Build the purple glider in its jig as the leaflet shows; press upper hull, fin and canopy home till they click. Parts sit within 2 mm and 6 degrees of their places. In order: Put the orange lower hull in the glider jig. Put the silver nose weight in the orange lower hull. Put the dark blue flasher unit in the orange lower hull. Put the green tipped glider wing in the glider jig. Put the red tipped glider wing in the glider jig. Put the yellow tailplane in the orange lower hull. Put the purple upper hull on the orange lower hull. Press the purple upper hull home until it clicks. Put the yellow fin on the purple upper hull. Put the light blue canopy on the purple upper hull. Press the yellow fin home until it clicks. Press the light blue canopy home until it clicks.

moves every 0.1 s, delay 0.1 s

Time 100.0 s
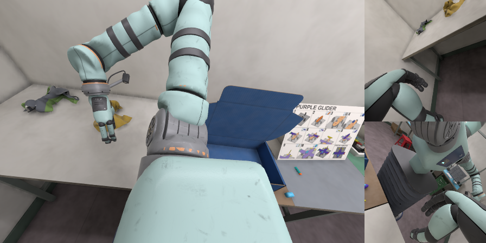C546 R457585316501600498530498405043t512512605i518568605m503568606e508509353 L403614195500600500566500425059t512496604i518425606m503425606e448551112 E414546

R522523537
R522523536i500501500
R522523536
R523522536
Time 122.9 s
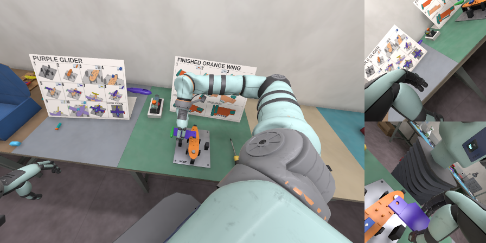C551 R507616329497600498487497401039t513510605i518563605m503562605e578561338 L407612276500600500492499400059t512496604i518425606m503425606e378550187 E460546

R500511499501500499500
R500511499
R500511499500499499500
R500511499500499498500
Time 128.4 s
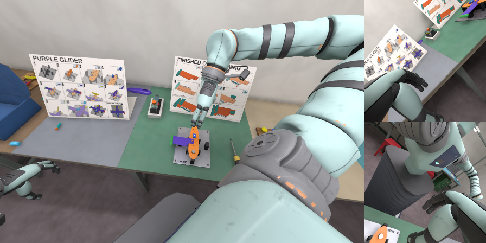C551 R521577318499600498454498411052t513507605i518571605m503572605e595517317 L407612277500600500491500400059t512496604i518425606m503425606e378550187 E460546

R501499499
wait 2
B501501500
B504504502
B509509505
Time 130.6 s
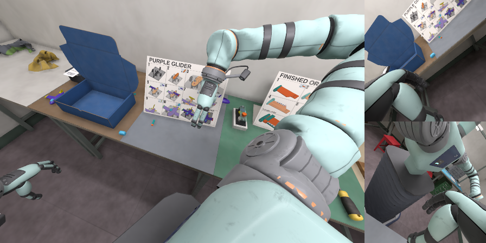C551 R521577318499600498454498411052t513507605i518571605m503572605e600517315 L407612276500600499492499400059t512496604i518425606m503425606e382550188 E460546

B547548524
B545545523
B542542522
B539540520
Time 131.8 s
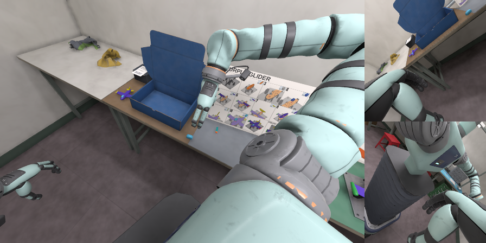C551 R521577318500600498454498411052t513507605i518571605m503572605e597516316 L407613276500600500491500400059t512496604i518425606m503425606e380550187 E460546

B503500501
B508499502
B514499505
B521498507
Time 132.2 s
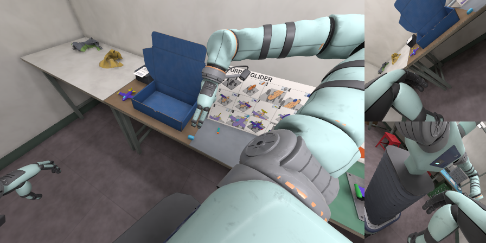C551 R520577319499600499454498411052t513507605i518571605m503572605e594517317 L406612277499600500492500400059t512496604i518425606m503425606e377550188 E460546

B528498510
B534498512
B539497513
B544496515
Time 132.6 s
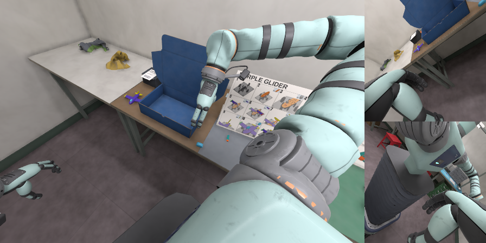C551 R520577319499600498454498411052t513507605i518571605m503572605e596517315 L407613277500600500492500400059t512496604i518425606m503425606e379550187 E460546

B549496517
B553496519
B557496520
B561496521
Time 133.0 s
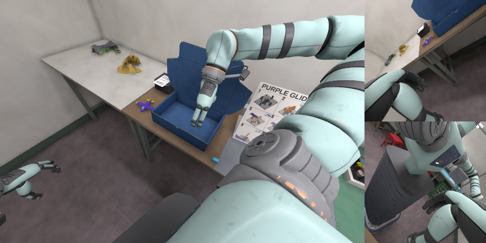C551 R520577319499600498454498411052t513507605i518571605m503572605e597517314 L406612277500600500492500400059t512496604i518425606m503425606e379550186 E460546

B564496522
B566496523
B568496524
B569496524
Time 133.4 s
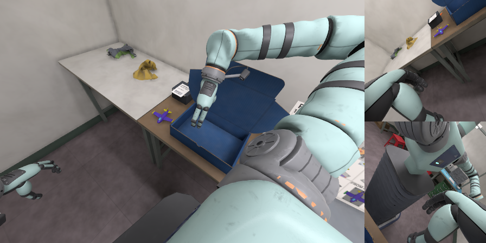C551 R521577319499600498454498411052t513507605i518571605m503572605e598517313 L407612277500600499492499400059t512496604i518425606m503425606e380550185 E460546

B569495524
B568495524
B567496523
B565496523
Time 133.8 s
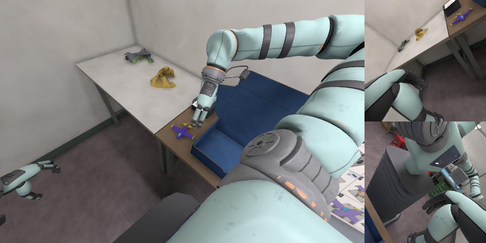C551 R521577318499600498454498411052t513507605i518571605m503572605e598517312 L407612276500600499492499400059t512496604i518425606m503425606e380550185 E460546

B563496522
B561496521
B558496520
B553496519
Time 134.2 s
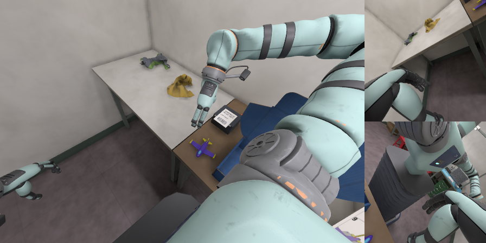C551 R521577318499600498454498411052t513507605i518571605m503572605e598516313 L407612276500600499491499400059t512496604i518425606m503425606e380550185 E460546

B548496517
R502498497 B543497515
B538498513
B533498511
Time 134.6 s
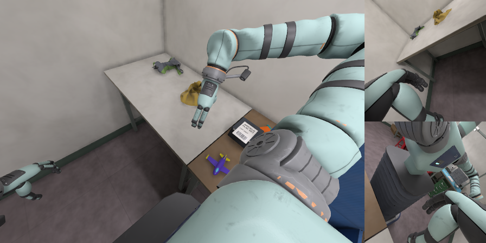C551 R521577318499600498454498411052t513507605i518571605m503572605e597516313 L407612276500600499491499400059t512496604i518425606m503425606e380550185 E460546

B527498509
B520498507
B513499505
B507499503
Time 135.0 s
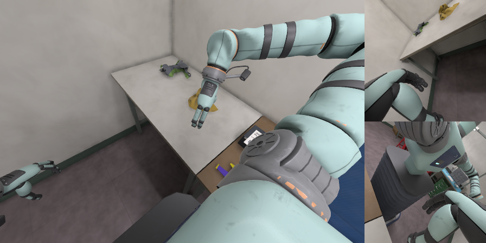C551 R521577318500600498454498411052t513507605i518571605m503572605e596516314 L407613276500600499491499400059t512496604i518425606m503425606e379549186 E460546

hold
hold
hold
hold
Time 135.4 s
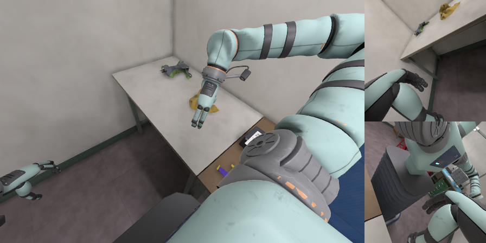C551 R521577318499600498454498411052t513507605i518571605m503572605e595516316 L407612276500600500492500400059t512496604i518425606m503425606e378550187 E460546

hold
E492500
E469500
E437500
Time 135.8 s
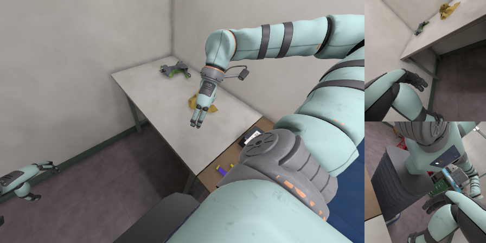C551 R519577319500600498456498410052t513507605i518571605m503572605e593517318 L406613275500600499493499400059t512496604i518425606m503425606e379550185 E459546

E405500
E383500
E376500
E386500
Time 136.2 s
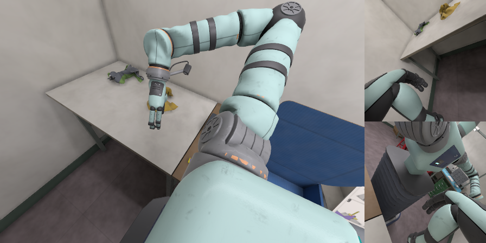C549 R483578319500600498495498400052t513507605i518571605m503572605e551517348 L396613234500600499533500406059t512496604i518425606m503425606e407550140 E436546

E412500
E448500
hold
hold
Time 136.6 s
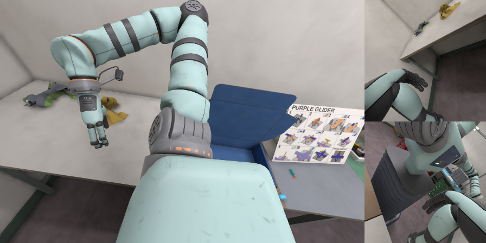C546 R453579307501600498531498405052t513507605i518571605m503572605e506518358 L402614196500600500565499424059t512496604i518425606m503425606e446551113 E415546

hold
hold
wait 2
R506503511500501500500t500498500i500502500m500502500
R511508523
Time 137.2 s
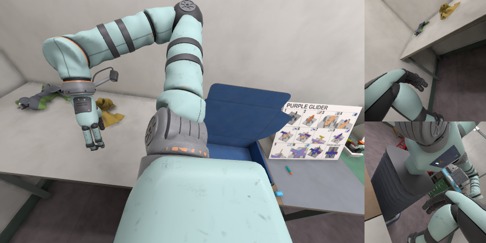C546 R452579306501600498532498405052t513507605i518571605m503572605e504518358 L403614195500600500566499425059t512496604i518425606m503425606e448551112 E414546

R515512531500502500500
R517514537501502500500
R517515540501502500500
R518515541501502500500
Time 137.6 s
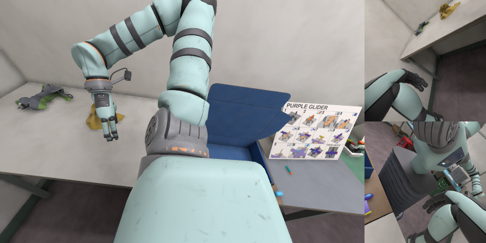C546 R457584319501600498530498405056t513505605i518573605m503573605e511509352 L403614195500600500566500425059t512496604i518425606m503425606e448551112 E414546

R519515541501502500500
R520515541501503500500
R521515540501503499500
R523514539501503499500
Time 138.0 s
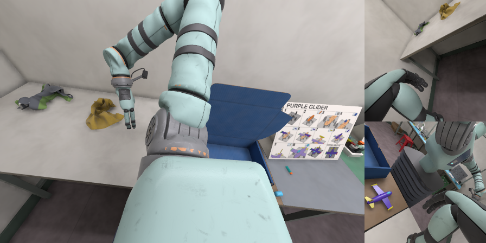C546 R464591337500600498526498403056t513505605i518573605m503573605e513506349 L403614195500600500566500425059t512496604i518425606m503425606e448551112 E414546

R525514538501503500500
R526514537501503500500
R527513535501503499500
R529512533501503499500
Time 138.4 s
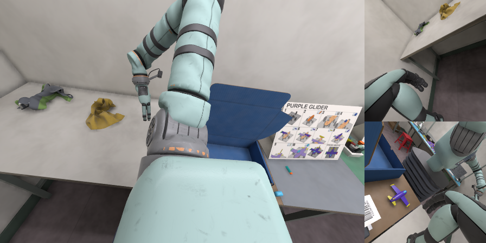C546 R474598354500600498521498402056t513505605i518573605m503573605e513507350 L403614195500600500566500425059t512496604i518425606m503425606e448551112 E414546

R531512530501503500500
R533512527501504500500
R534511523501504499500
R534510520501504499500
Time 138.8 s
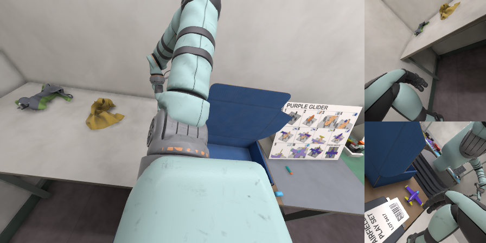C546 R487604368500600498515498401056t513505605i518573605m503573605e512509352 L403614195500600500566499425059t512496604i518425606m503425606e448551112 E414546

R535509517501504500500
R536508514500503500500
R536508512500503499500
R535508511501504499500
